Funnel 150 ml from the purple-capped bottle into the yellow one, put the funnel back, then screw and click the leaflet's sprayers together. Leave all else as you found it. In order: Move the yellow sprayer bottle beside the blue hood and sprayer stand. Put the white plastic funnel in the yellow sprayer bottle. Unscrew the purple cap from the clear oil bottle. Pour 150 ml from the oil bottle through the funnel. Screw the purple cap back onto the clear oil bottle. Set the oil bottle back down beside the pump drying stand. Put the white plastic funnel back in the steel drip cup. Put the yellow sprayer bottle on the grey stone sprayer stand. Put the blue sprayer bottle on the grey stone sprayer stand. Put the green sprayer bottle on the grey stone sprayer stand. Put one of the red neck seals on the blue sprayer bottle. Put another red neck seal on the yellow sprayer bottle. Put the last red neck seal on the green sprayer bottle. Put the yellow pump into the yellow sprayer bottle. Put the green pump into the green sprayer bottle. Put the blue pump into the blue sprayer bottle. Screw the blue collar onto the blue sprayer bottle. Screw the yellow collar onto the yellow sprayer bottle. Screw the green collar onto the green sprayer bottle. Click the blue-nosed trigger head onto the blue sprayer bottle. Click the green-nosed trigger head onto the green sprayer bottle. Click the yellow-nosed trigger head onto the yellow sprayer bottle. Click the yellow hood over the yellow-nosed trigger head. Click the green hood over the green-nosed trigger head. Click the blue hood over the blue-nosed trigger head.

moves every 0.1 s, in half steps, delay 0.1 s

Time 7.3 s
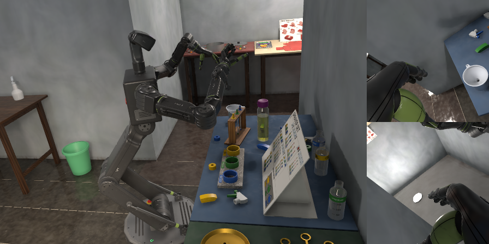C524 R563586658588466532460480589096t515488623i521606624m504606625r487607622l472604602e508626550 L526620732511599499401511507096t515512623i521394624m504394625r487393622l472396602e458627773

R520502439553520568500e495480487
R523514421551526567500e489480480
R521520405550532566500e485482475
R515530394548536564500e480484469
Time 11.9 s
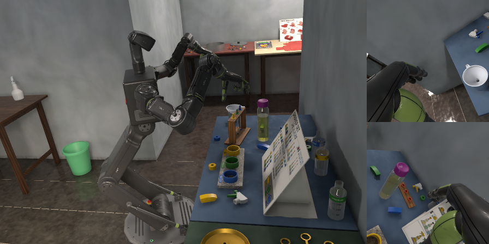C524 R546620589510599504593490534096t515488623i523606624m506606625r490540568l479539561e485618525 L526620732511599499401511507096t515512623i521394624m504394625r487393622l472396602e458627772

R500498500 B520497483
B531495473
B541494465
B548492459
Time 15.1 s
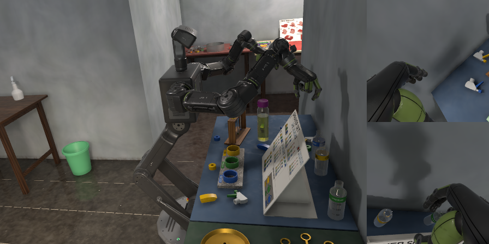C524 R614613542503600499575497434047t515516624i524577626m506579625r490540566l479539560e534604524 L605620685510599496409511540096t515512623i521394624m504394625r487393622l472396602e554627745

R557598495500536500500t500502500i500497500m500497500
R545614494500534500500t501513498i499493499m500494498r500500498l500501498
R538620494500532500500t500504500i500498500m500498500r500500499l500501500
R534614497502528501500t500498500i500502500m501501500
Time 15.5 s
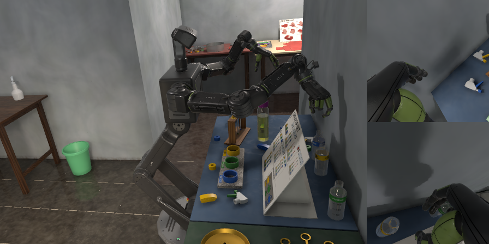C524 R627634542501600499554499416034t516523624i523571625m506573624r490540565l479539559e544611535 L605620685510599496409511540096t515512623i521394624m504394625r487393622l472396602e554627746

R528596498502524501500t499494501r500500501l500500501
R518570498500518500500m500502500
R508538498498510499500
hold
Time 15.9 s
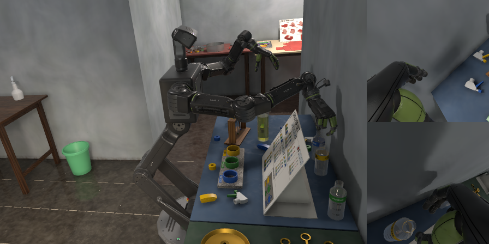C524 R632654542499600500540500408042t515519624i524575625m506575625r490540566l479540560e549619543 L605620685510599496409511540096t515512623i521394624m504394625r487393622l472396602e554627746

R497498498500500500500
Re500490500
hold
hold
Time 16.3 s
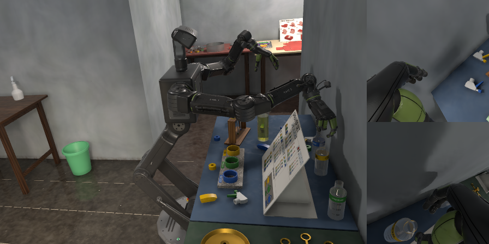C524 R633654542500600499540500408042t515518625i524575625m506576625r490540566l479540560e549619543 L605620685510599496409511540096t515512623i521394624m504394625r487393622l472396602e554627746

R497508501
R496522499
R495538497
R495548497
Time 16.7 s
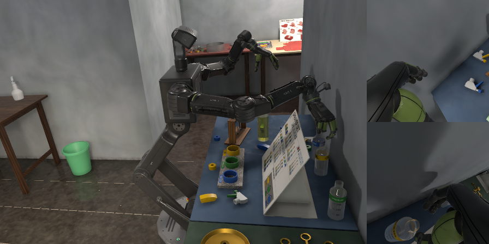C524 R633657542500600500540500408042t515518625i524575625m506576625r490540566l479540560e549620543 L605620685510599496409511540096t515512623i521394624m504394625r487393622l472396602e554627745

R497552498
R497546498
R498532499
R497520501
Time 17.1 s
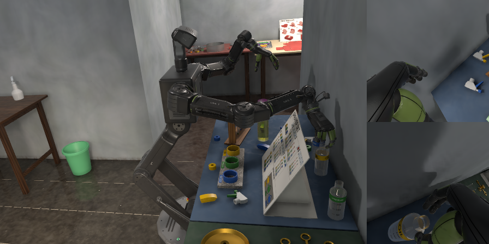C524 R632668542499600500540500408042t515518625i524575625m506576625r490540566l479540560e548626542 L605620685510599496409511540096t515512623i521394624m504394625r487393622l472396602e554627745

R497508501
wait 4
R497498498
hold
R497498498
hold
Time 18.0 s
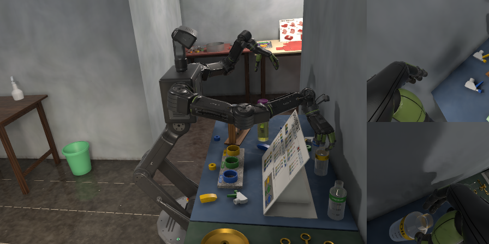C524 R632670541500600500540500408042t515518625i524575625m506576625r490540566l479540560e548627542 L605620685510599496409511540096t515512623i521394624m504394625r487393622l472396602e554627745

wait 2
Rt500513500i500488500m500489500
hold
Rt500512500i500488500m500488500
Rt500502500m500495500
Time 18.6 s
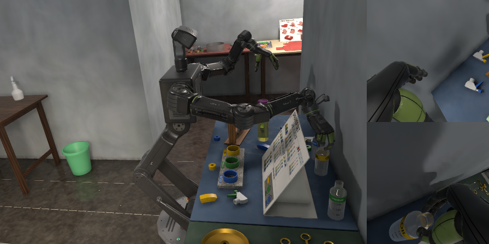C524 R632670541500600500540500408022t515528625i524565626m506566625r490540566l479540560e548627542 L605620685510599496409511540096t515512623i521394624m504394625r487393622l472396602e554627745

Rt501505498i500497499m500499499
Rt502517494i499493497m500495497r500501498l500500498
Rt503527490i498489496m500491496r500500497
Rt503528489i497485495m500488495r500500497l501500497
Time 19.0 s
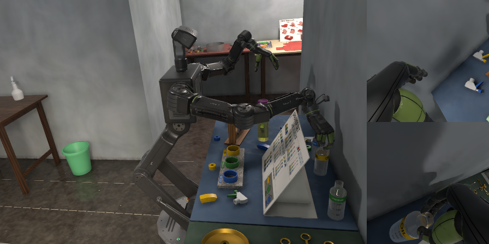C524 R632670541500600500540500408019t515530624i524564626m506564625r490540565l478540559e548627542 L605620685510599496409511540096t515512623i521394624m504394625r487393622l472396602e554627745

Rm499487495r500500497
Rt503526490i497484495r500500497l501501498
R497492498r500500497l501500498
R497482498m500488495r500500497l500500498
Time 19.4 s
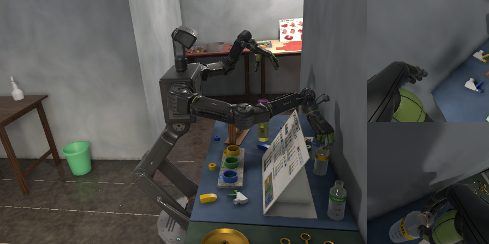C524 R632670542500600500540500408018t515531624i524564626m505564625r490540561l479540556e548627542 L605620685510599496409511540096t515512623i521394624m504394625r487393622l472396602e554627745

R498464499
R497444501i498484494r500501497l500500498
R494426501501498498500
R489414502501494498500t502526490l500501498
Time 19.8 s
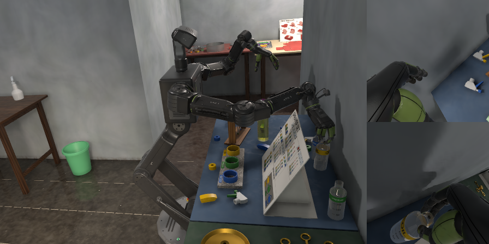C524 R632661542500600500540500408018t515531624i524564626m505563625r490540558l479540553e548624542 L605620685510599496409511540096t515512623i521394624m504394625r487393622l472396602e554627745

R483410500500490500500
R476410500498484499500r499501499e488458475
R471410500499480497500e478460468
R470410498499478497500r500501499l500501499e479464471
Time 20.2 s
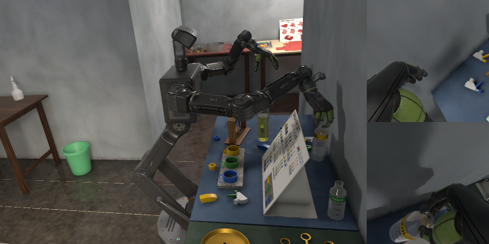C524 R629642542501600499548499412018t514531624i525563625m505563625r490541557l478541552e546616538 L605620685510599496409511540096t515512623i521394624m504394625r487393622l472396602e554627745

R468412500500476500500e481466478
R471410504501472498500e481460478
R469420510500466500500t504526490r500501499e479468478
R468420515498458499500
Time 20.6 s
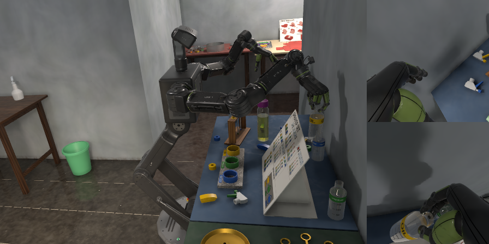C524 R623623543502600499565498424018t514531624i525563625m505563625r490542556l478542551e542608532 L605620685510599496409511540096t515512623i521394624m504394625r487393622l472396602e554627745

R468426519500450500500
R469426525500442500500
R470430530500440500500
R467432531500440500500
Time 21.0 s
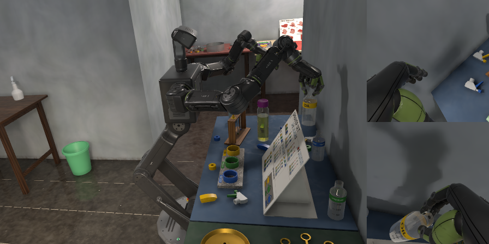C524 R616608547503600499589497455018t514531624i525563625m505563625r490543556l478542551e537603528 L605620685510599496409511540096t515512623i521394624m504394625r487393622l472396602e554627745

R460442538500440500500
R450454548500440500500
R437470564500440500500
R424484576500438500500
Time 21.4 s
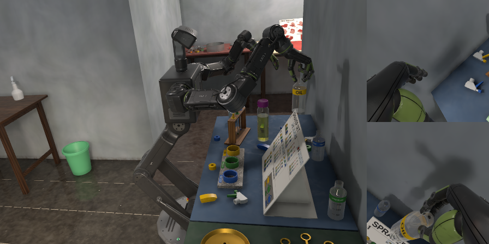C524 R607597557503600500600497498018t514531624i525563625m505563625r490543556l478542551e534600526 L605620685510599496409511540096t515512623i521394624m504394625r487393622l472396602e554627745

R415494585499438502500e491510489
R413498588501440503500e485498487
R418508584501442503500e488502489
R424524576501442503500
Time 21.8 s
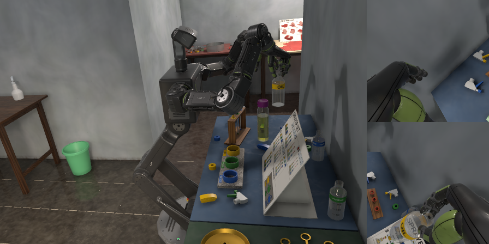C524 R589596575502600500590498543018t514531624i525563625m505563625r490543556l478542551e532601523 L605620685510599496409511540096t515512623i521394624m504394625r487393622l472396602e554627745

R439552560501446503500
R458582544501450503500
R471606531501454503500
R476620525502456501500
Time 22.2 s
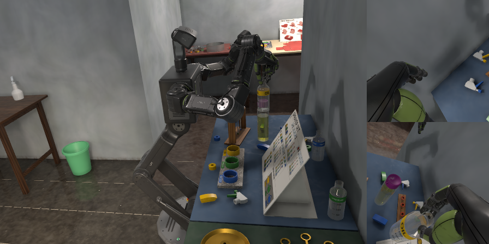C524 R577609587501600500567499575018t514531624i525563625m505563625r490543556l478542551e531609521 L605620685510599496409511540096t515512623i521394624m504394625r487393622l472396602e554628745

R478626521502456501500
R478626521499456502500
R478622521499456502500
R478620521499458502500t504526490i496484494
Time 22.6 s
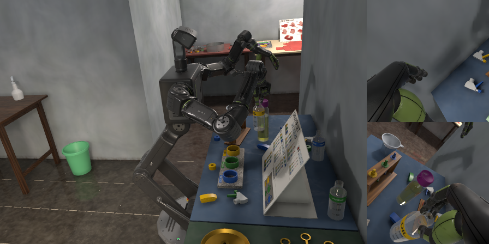C524 R573636592500600500538500592018t514531624i525563625m505563625r490543556l478542551e528627519 L605620685510599496409511540096t515512623i521394624m504394625r487393622l472396602e554628745

R480606518500462500500
R485584514500470500500
R489552509500482500500
R495522504500492500500
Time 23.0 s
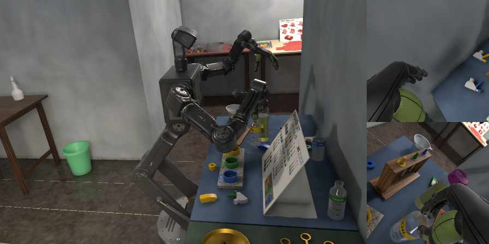C524 R569657596500600500514500599018t515530624i523564625m505563625r490543556l478542551e524640520 L605620685510599496409511540096t515512623i521394624m504394625r487393622l472396602e554628745

R497502501
hold
hold
hold
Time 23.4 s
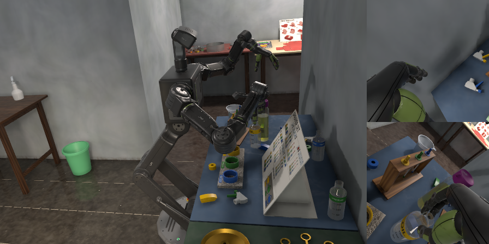C524 R569659596500600500512500599018t515530624i523564625m505563625r490543556l478542551e524642520 L605620685510599496409511540096t515512623i521394624m504394625r487393622l472396602e554628745

R497502498502500501500
R498506496503500502500
R499514494505500503500
R496522495
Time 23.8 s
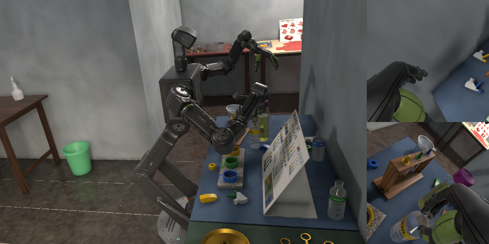C524 R569660596499600502512498599018t515530624i523564625m505563625r490543556l478542551e523642520 L605620685510599496409511540096t515512623i521394624m504394625r487393622l472396602e554628745

R497528498502500501500t502526490m501489495
R498532499
R498530499
R498524499
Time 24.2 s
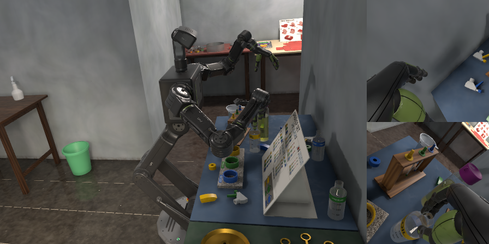C524 R569667596497600503512497599018t515530624i523564625m506563625r490543556l478542551e521645520 L605620685510599496409511540096t515512623i521394624m504394625r487393622l472396602e554628745

R497516501
R497512501
R497506498
hold
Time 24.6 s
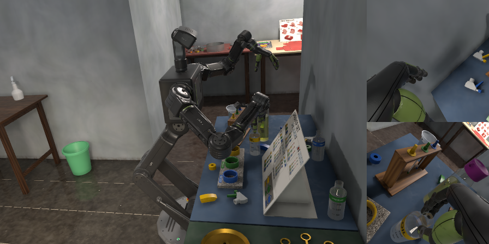C524 R569670596498600504512497599018t515530624i523564625m507563624r490543556l478542551e520647520 L605620685510599496409511540096t515512623i521394624m504394625r487393622l472396602e554628745

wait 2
Lt500501500i500498500
Lt500507497i500492496m500495498r500498499
Lt498514492i500486492m500487492r500491495l500495497
Lt500520488i500481487m500484489r500488492l499491494
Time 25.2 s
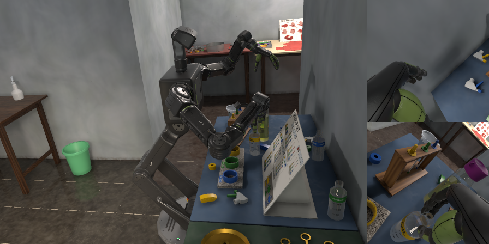C524 R569670596498600504512497599018t515530624i523564625m507563624r490543556l478542551e519647520 L605620685510599496409511540096t515516622i521392623m504391624r487392621l472395602e554628745

Lt500517487i500481485m500485488r500480486l498484486
Lt501511490i500489490r500486489l498484485
Rt501526490 Li500494494m500492494r500491492
Lr500496496l499494493
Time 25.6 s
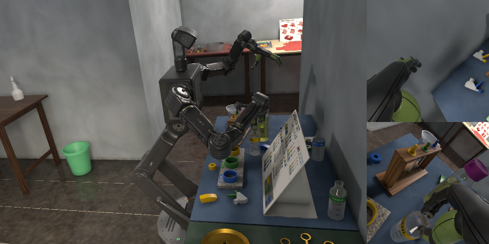C524 R569670596498600504512497599018t515530624i523564625m507563624r490543556l478542551e519647520 L605620685510599496409511540096t515536607i521372609m504374611r487372607l470379589e554628745

Ll499497497
Rt501514496i499492498m500494498 Lt500492507i500513510m500512510r500511509l502511511
Rt501500500i500500501m500499500 Lt500488510i500513510m500512510l502511511
Rt500498500i500502500m500502500 Li500512509m500512509r500512509
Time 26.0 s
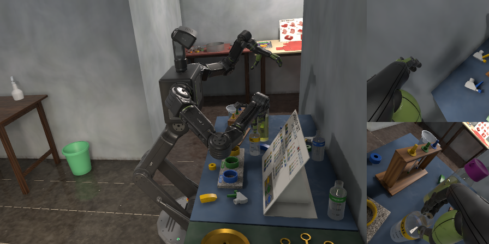C524 R569670596498600503512497599019t515530624i523564626m507564625r490543556l478542551e519647520 L605620685510599496409511540096t515533610i521377613m504376614r487375610l471381591e554628745

Rt500496500i500504500m500504500 Lt500491505r500505503
Rt500490500i500510499m500510500r500499502l500499501 Lt500498502i500502501m500502500r500503502
Ri500510499m500511500r500498506l501497503 Lt500492503i500508503m500505501
Rt500494500i500506499m500506500r500499505l500499504 Lt500503498i500501500m500501500
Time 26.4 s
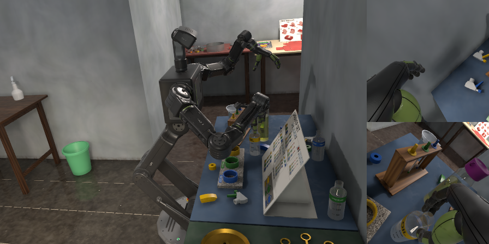C524 R569671595497600503512497599034t515522624i523571625m507571625r490542557l478541551e519647520 L605620685510599496409511540096t515523618i521385619m504384619r487384616l472387596e554628745

Rt500499500i500501500r500499503l500499503 Lt500501499i500499500
Rr500500502l500501504 Lt500498501i500498499m500499500
Rr500500502l501499504 Lt500485505i500507503m500504501
R498492499r500500502l501499504 L492504502500506500500t500500499i500499500m500499500
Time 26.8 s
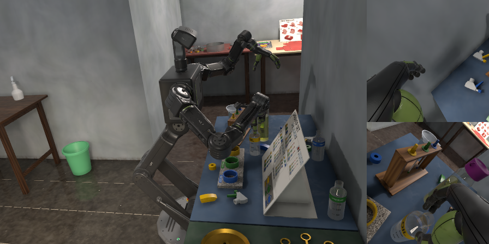C524 R569670595498600503512497599040t515519624i523575625m507575625r490541562l478540556e519647520 L605620685510599496409511540096t515520618i521387619m504385620r487384616l472387596e554628745

R497484501r500500502 L481514506502520501500t500504498
R498470496500504500500r500500502 L467528513503534499500
R500454490501510498500r500500502 L454542517503548499500t502503499
R501444474501520498500r500500502 L446548521503556502500
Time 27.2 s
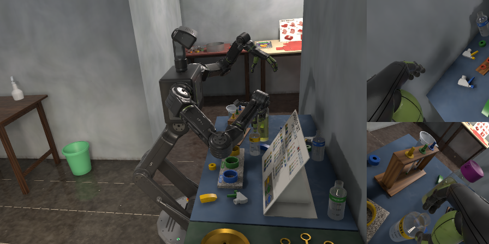C524 R569666595498600503514497599040t515519624i523574625m507575625r490541564l479539559e520646520 L600625687509599495418510556096t515521618i521385619m504385620r487384616l472387596e549629749

R502444455501536498500 L445550523503558502500t500501500
R505444436502550497500 L445552520504560501500
R505448426502556497500 L445552520504560501500e440498527
R506450424501558498500 L445552520503560502500t499500500e457516514
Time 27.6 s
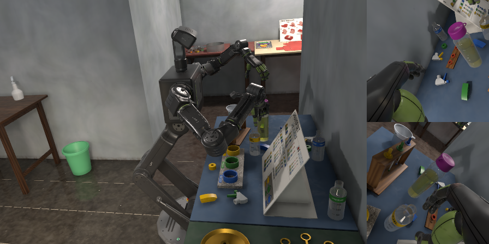C524 R570654584501600505542495590040t515519624i523574625m507575625r490541566l479539560e514640513 L588636691506600495450507587096t516522618i521385619m504385620r487384616l472387596e532629759

R506450424501560498500 L445554520505560503500e474538502
R508448425501560496500 L444556522506560502500
R507448422501560496500 L444556522506562502500
R506448424501560496500 L444554522505562503500
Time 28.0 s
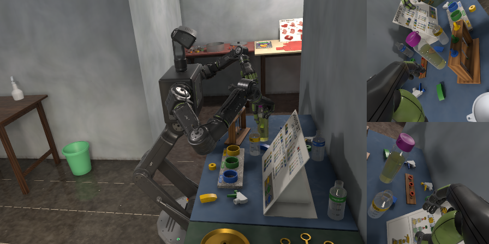C524 R573644568505600504577493563040t515519624i523574625m507575625r490541566l479539560e502632506 L577648696503600496493504600096t515522618i521385619m504385620r487384616l472387596e526636760

R506448424502562497500 L444554522505560503500
R507450427502560497500 L444554522506560502500e478502507
R506452431501556498500 L444552522506560502500e472472520
R502460443499546497500 L450546519504552501500e480468515
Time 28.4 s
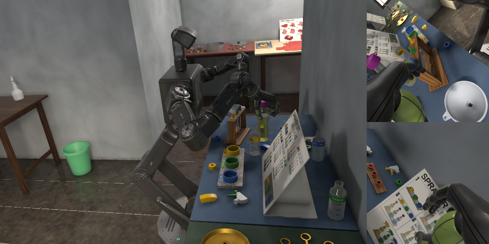C524 R575633552509600503597491523040t515519624i523574625m507575625r490541566l479539560e495625503 L565660700501600498538501593096t515522618i521385619m504385620r487384616l472387596e522642760

R503472461499532497500 L461536514504540501500e488474511
R503484478500518500500 L476522510502526501500e495478507
R500494493 Le498490503
L497500501500502500500
